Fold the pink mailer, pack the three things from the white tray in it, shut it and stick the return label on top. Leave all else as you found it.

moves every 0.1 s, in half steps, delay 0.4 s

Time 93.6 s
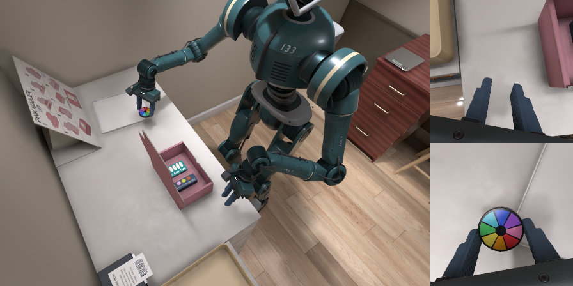C554 R430720445482597481414494550056e484686516 L516715343461588473475518595027e607694363

R560492407497520499500
R556492409497520499500
R556494409497520499500
R554496408497520497500
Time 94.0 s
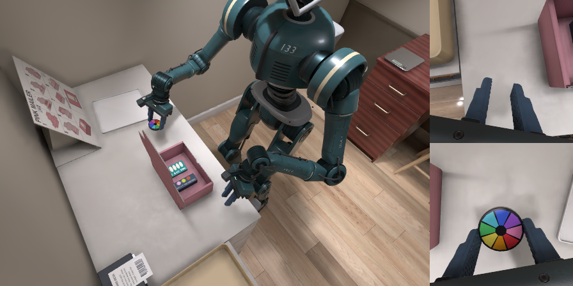C554 R445717425478596482422494563056e487692501 L516715343461588473475518595027e607694363

R550498409498520494500
R544504416498518494500
R538516427500516494500
R523538450502510493500
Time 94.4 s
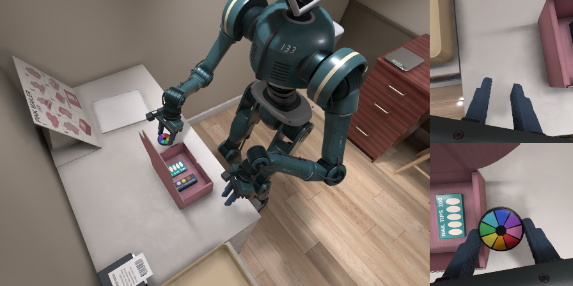C554 R457715405476596484433496574056e491695482 L516715343461588473475518595027e607694363

R510560472503504490500
R503578490504502490500
R499580498505500491500
R498562501502500495500
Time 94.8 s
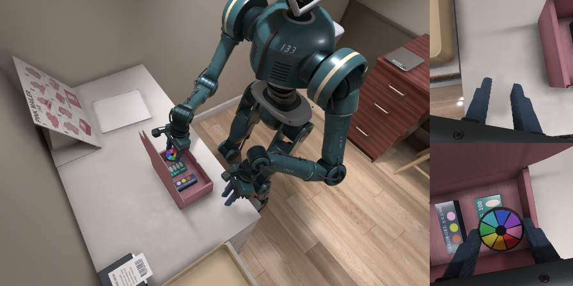C554 R465717388479597487443499582056e497693465 L516715343461588473475518595027e607694363

R500538500
R501516502
hold
hold
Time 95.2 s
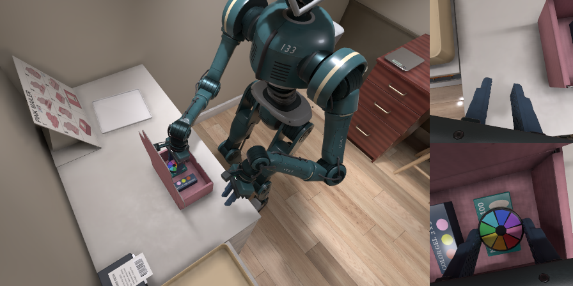C554 R466733386485598491444500583056e499692461 L516715343461588474475518595027e607694363

hold
R501514504504500499517 L487490494503514501500
R501508504502500499500 L474480489505528502500
R503468503499500503500 L469476487507532502500
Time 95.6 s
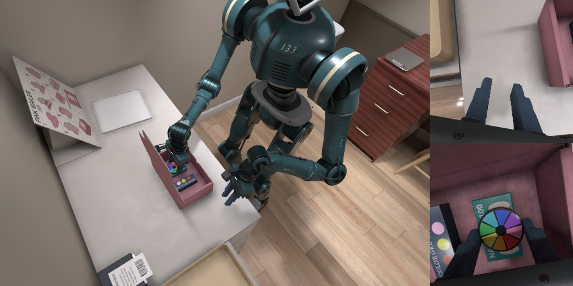C554 R466735385485598489445501583056e500693462 L516715343461588473475518595027e607694363

R503422503497500508500 L470476488507532502500
R503398503494496511500 L471476488507534502500
R500404506493490509500 L471476488505534502500
R489412532490474506500 L470476488506532504500
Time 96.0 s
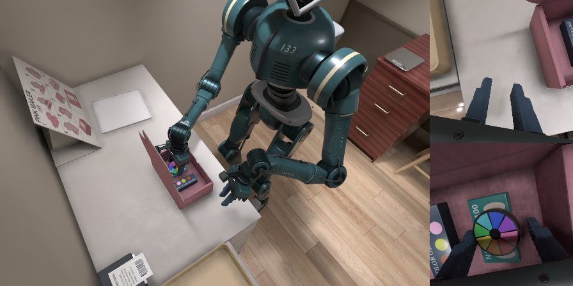C554 R466735386485598490445500583071e500693462 L512712342457588481488515598027e605693360

R479422560486456503500 L470476488508532503500
R469432575486442503500 L470476488507532502500
R464442566486438503460 L470476490505532502500
R459452549486438503460 L470476490506534504500
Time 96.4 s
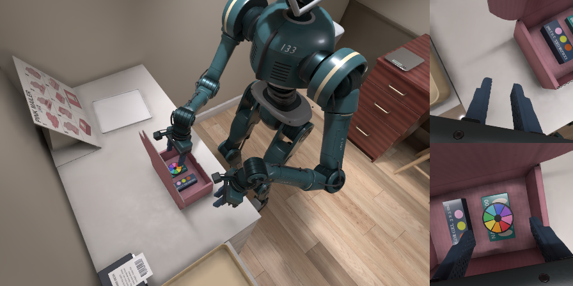C554 R467715387479596483440501580073e498693463 L506707339453588496512511599027e600688354

R454462531486440501460 L470476488506534504500
R449470514486442501463 L470476488505532502500
R446476504487442501500 L470478488507532502500
R444478499487442501500 L470478488508532503500
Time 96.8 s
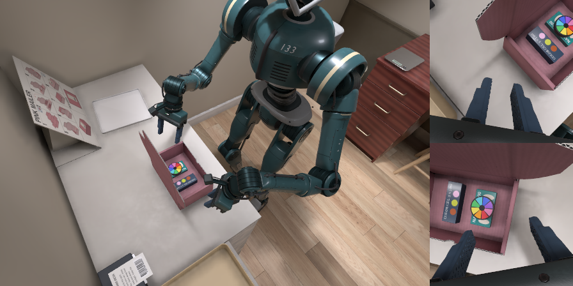C554 R460701402486593466412505548067e490693478 L499702337453587512536506593027e593684348

R444480499486442501500 L471476488506532504500
R445480498486444501500 L472476490505532502500
R446478500486444501500 L470476488505534502500
R446480500487442501500 L470476488505532502500
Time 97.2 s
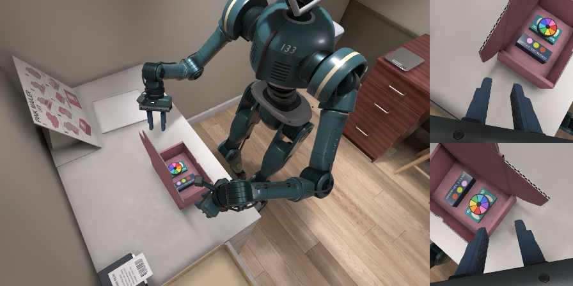C554 R450694405503589454400506505031e480688486 L493697335456586528558503582027e584678344

R450482498487446501500 L472478490505530502500
R469488497492466501500 L483486494503518503500
R491496499 L495496498501506502500
R500498500499498503500
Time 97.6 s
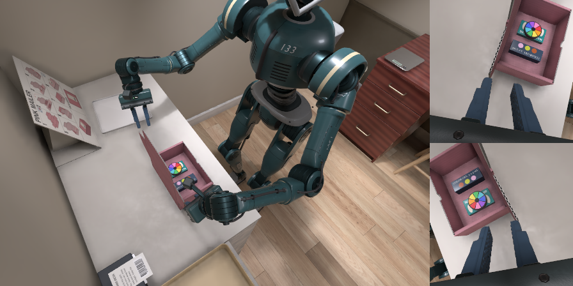C554 R438690405523584450407503463026e470679485 L486692332464583542576501565027e572670341

R500500500
hold
hold
hold
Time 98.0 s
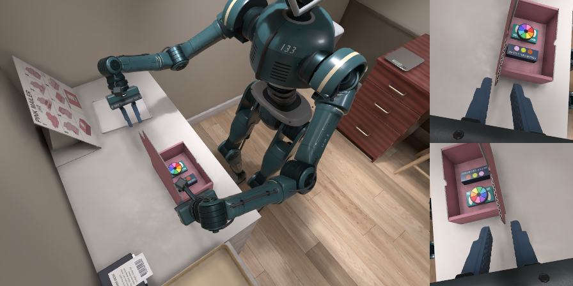C554 R432687404532582452417500444026e464671480 L483690331468582548583500556027e564664340

L500498500
L500498500
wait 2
R513524484 L491524510
R522548470 L483546522
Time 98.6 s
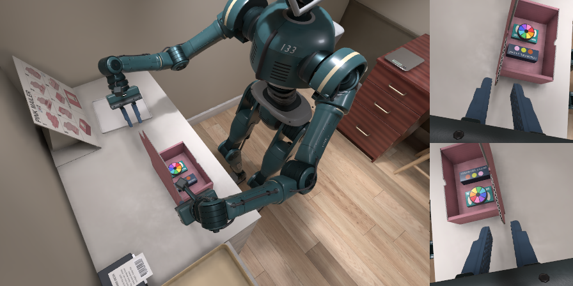C554 R432688404532582452417500444026e464671481 L483690331467582547583500556027e565664340

R525556466 L480556525
R519546473 L483546522
R513528484 L491528514
R504510494
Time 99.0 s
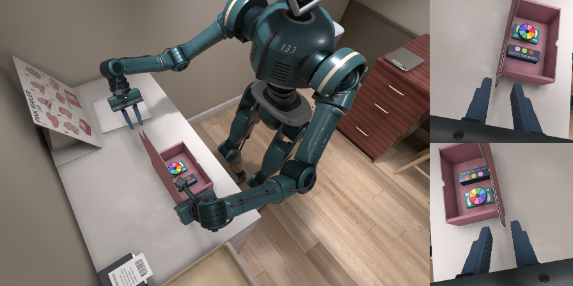C554 R434691402532582452417500444026e465672480 L482693333467582547583500556027e564665341

hold
R500500500500500500474 L498500501500500500474
hold
hold
